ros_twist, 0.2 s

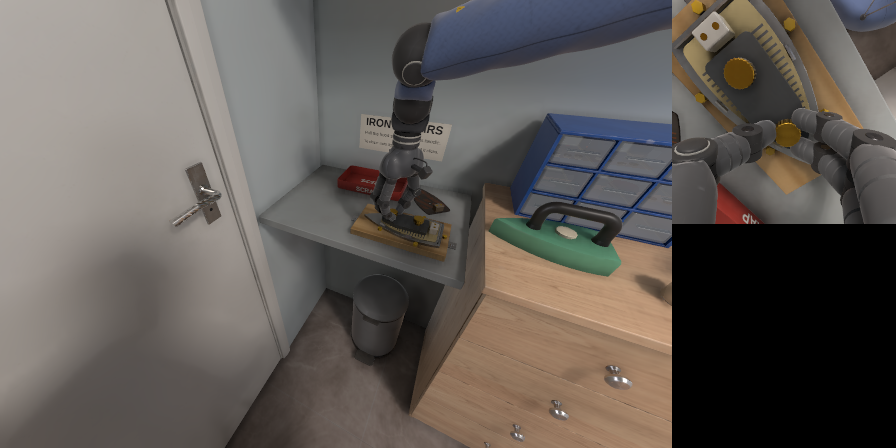R 703 25 926, 0 0 -100, -65 76 0, 13, tips 0 -18 176, 15 17 178, -15 17 177. Base. Camera 139 21 1302, 75 23 -62, 28 -96 0

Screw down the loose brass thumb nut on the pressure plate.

twist: {linear: {x: -0.006, y: 0.001, z: -0.001}, angular: {x: 0.02, y: 0.02, z: -1.81}}
gripper: {position: 0.000}
thumb: {thumb_x: 0.000, thumb_y: 0.000, thumb_z: 0.000}
index: {index_x: 0.000, index_y: 0.000, index_z: 0.000}
middle: {middle_x: 0.000, middle_y: 0.000, middle_z: 0.000}
cmd_vel: {linear: {x: 0.000, y: 0.000}, angular: {z: 0.00}}
